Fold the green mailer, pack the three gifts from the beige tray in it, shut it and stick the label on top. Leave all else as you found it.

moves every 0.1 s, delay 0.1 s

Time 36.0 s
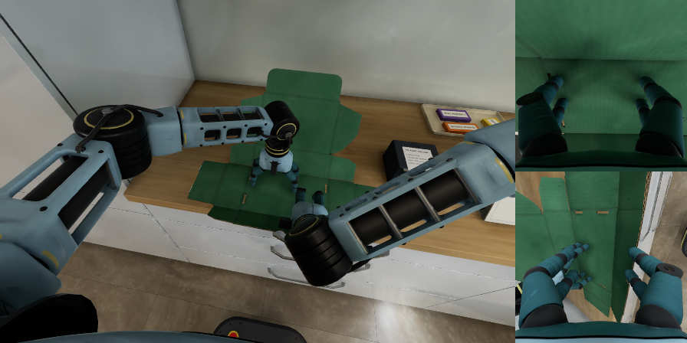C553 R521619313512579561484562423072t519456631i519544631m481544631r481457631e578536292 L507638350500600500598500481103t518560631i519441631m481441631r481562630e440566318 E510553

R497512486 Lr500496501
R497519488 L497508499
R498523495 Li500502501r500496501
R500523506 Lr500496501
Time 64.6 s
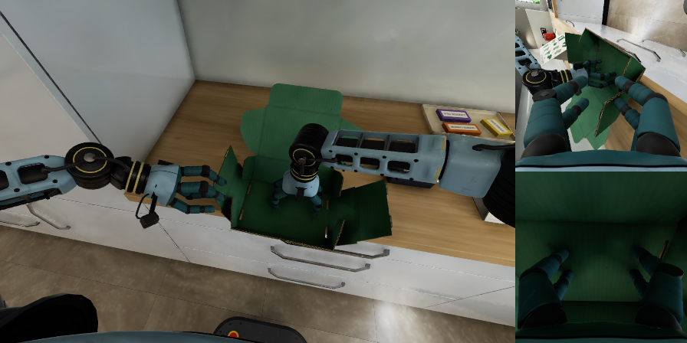C553 R521638332500600500598500482087t519448631i519551631m481552631r481449631e582559293 L475605317586550504450586498036t518526631i519474631m481474631r481528631e372554268 E510553

Rm500494501 L557504487500500500500e520516545
L550510488500500500500e522513543
L517507495
Rt500501501 L479500504
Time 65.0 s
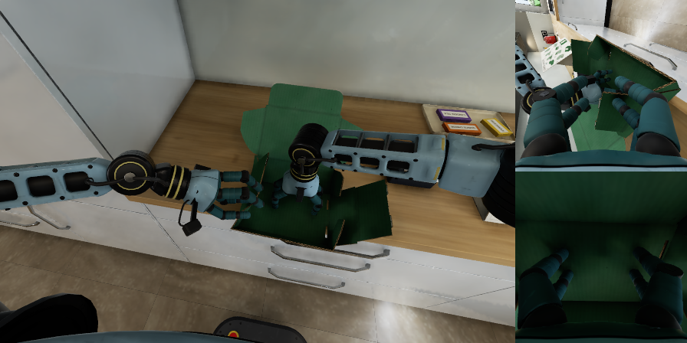C553 R521638332501600500598499482087t519448631i519551631m481551632r481448631e582559293 L494605313586550504450586498036t518526631i519474631m481474631r481525631e378560283 E510553

L452494510
Ri500500499m500495500r500495500 L442494513r500502500
L442505513r500503500
Rr500503500 L444518514
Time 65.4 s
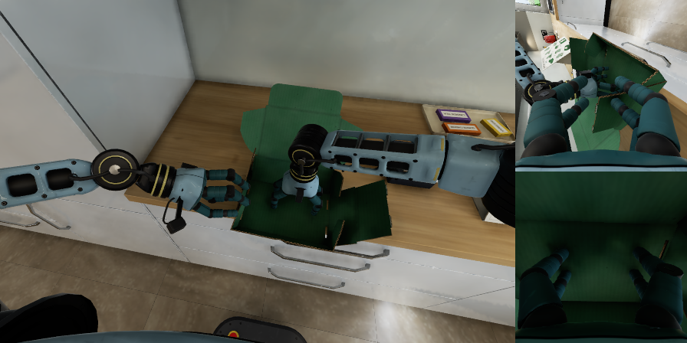C553 R521638332500600501598500482087t519448631i519552631m481552631r481445631e582559293 L483604315586550504450586498036t518526631i519474631m481474631r481523631e374556273 E510553

Ri500499500m500494501r500505500 L446528513r500502500
Rt500501500r500506500 L448530513
Rr500504501 L463522509
Rt500502501i500499501m500493502r500503501
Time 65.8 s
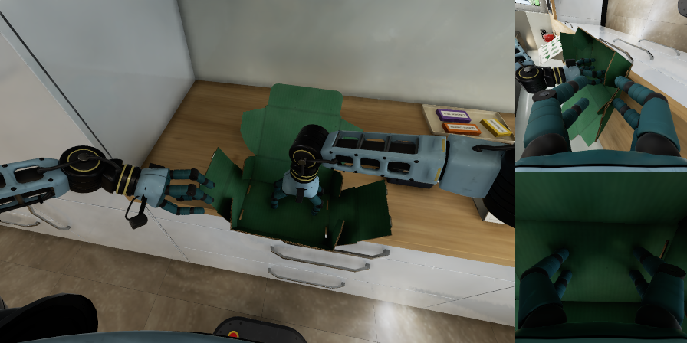C553 R521638332500600501598500482087t519448631i519552631m481552630r481447630e582559293 L463612320587550504450587498036t518526631i519474631m481474631r481526631e371553265 E510553

Rr500503501
Ri500498501
Rm500492502
Rr500503501
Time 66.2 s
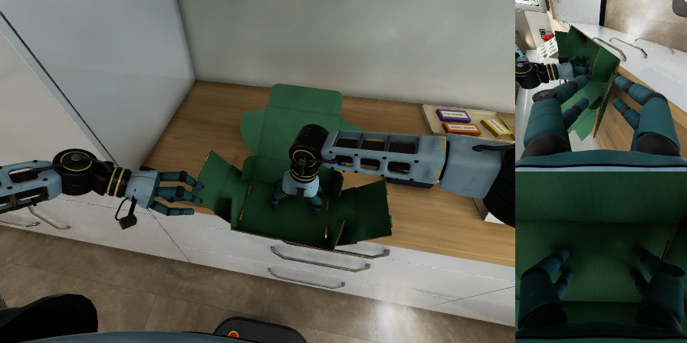C553 R521638332500600501598500482087t519449631i519552631m481552631r481448631e582559293 L459615321587550504450587498036t518526631i519474631m481474631r481526631e371553264 E510553

Rt500501500
Ri500497501
Rm500491502r500504501
L502500500
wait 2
Rm500490501
Ri500496500
hold
R502505497r500505501 L495493502500500501500
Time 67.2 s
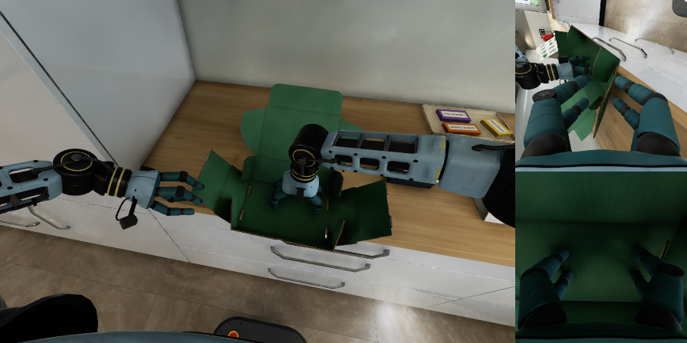C553 R521638332500600500598500482087t519449631i519552631m481552631r481448631e582559293 L459615321586550504450587498036t518526631i519474631m481474631r481526631e371553264 E510553

R502495497 L485479505499499504500
R502484495500504500500t500506501i500490501m500488501r500510501 L482466510499500509500
R501473492500511500500t500518500i500473499m500474499r500527499 L489459516498503515500
R500468487501519500500t500531496i500456491m500459491r500544491 L501459520496505519500
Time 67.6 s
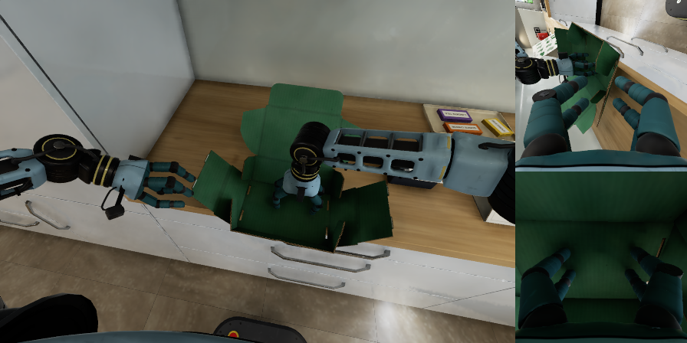C553 R521635330500600500598500479078t519452632i519546631m481543632r481454632e583558291 L454607322583556503444583497036t518526631i519474631m481474631r481526631e370551259 E510553

R501468484501525500500t500499499i500504499m500506499r500496499 L512462526495506523500
R501470482502529501500t500491500i500515500m500516500r500486500 L520470532494507524500
R501471481502533501500t500486501 L527478537494507523500e530511575
R500472479503536501500t500499500i500507500m500508500r500493500 L527486532495506518500e533505566
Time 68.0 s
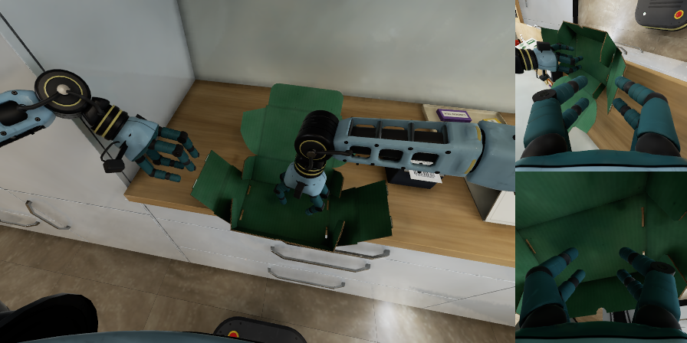C553 R521624326500600503587501451061t519459631i519537631m481536631r481463631e587552290 L457596332566575492425566498036t518526631i519474631m481474631r481526631e373553272 E510553

R500473476503538501500t500502500i500501500r500499500 L518492519498504512500e523502540
R499475473504539501500t500503500i500494500m500494500r500506500 Le511499518
R498479470505538502500t500514499i500476497m500476497r500523497
R497485468505538502500t500505500i500495500m500495500r500505500 L501499498
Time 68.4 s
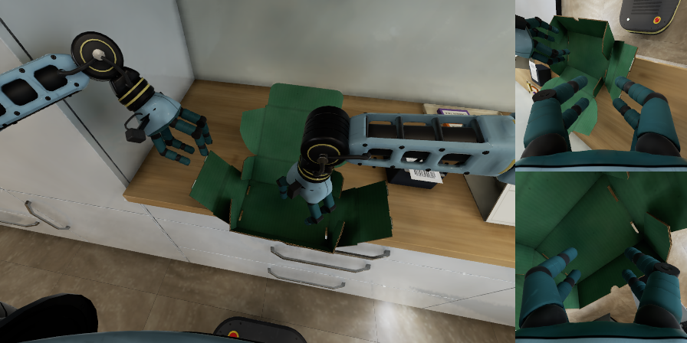C553 R520615317500600508557506418061t519461631i519538631m481538631r481462631e590547287 L462593338555583487416555500036t518526631i519474631m481474631r481526631e381554288 E510553

R497492467506537503500t500507499i500492499m500492499r500508499
R497500465507536503500t500500501i500505501m500504501r500496501e501495499
R496506462508535504500t500501500e496498502
R496512463508533504500t500502500i500497500m500497500r500503500e493502505 Le499502501
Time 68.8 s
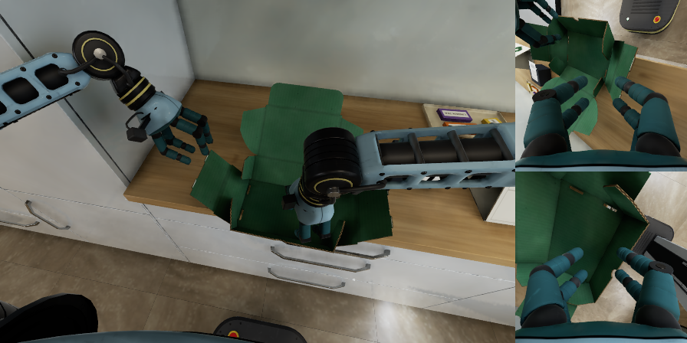C553 R519612307502599516516515402045t519468631i519530631m481529631r481471631e592545286 L462593339555583487416555500036t518526631i519474631m481474631r481526631e382554289 E510553

R495516467508529503500t500509498i500486497m500486497r500514497
R497523478507522502500t500505500i500496500m500496500r500504500
R500529493506514501500t500506499i500492498m500492498r500509498
R503532504504508501500t500513497i500482495m500482494r500518494 L501500499
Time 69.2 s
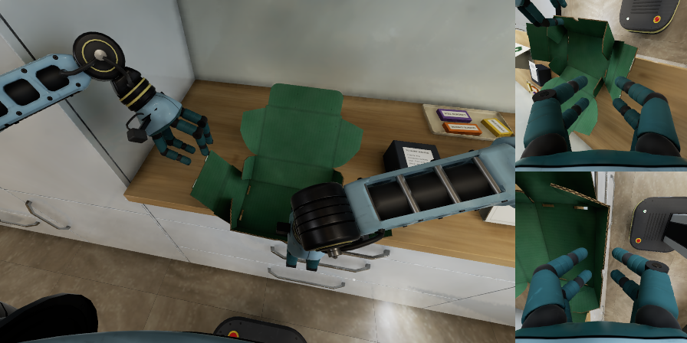C553 R518619297505597524483525405032t519474630i519523630m481523630r481477630e589547288 L462593339555583487416555500036t518526631i519474631m481474631r481526631e382555289 E510553

R504530509t500503500i500495500m500495500r500505500
R504526510t500510498i500486496m500485496r500515496
R504523510t500496503i500509504m500509504r500491504
R503523510t500498501i500503502m500503502r500497502
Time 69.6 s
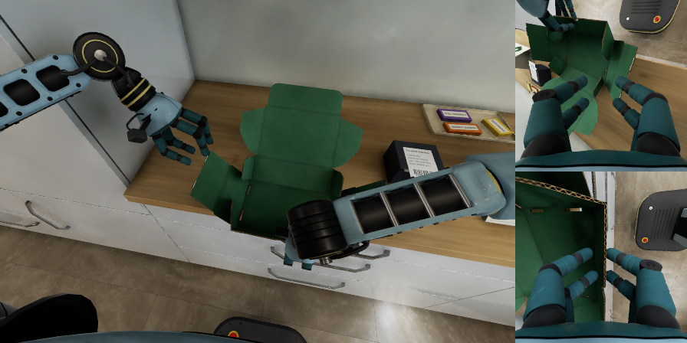C553 R519629300506596526479527406012t519483629i519511627m481511628r481489628e588552289 L462593338555583487416555500036t518526631i519474631m481474631r481526631e382555288 E510553

R503523510t500497502i500508503m500509503r500491503
R503519508t500502500i500499500m500499500r500501500
Rt500512496i500483493m500483493r500517493
R502504501t500504499i500494499m500494499r500506499
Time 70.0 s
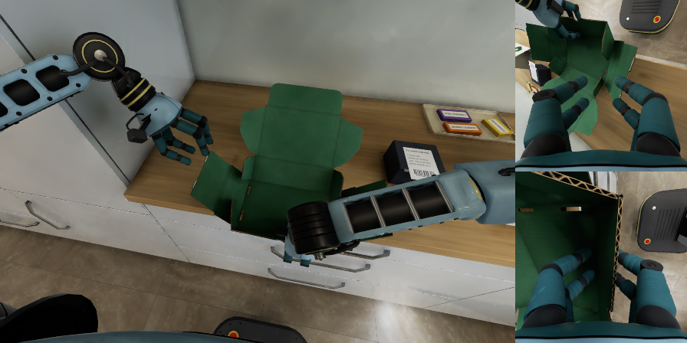C553 R519636304506596526479527406019t519482631i519516630m481516630r481484630e588556289 L462593338555583487416555500036t518526631i519474631m481474631r481526631e382555288 E510553

Rt500514495i500480491m500480491r500520491
Rt500498502i500502502m500502502r500498502
Rt500508497i500488494m500487494r500513494
Rt500512494i500480488m500479488r500522487
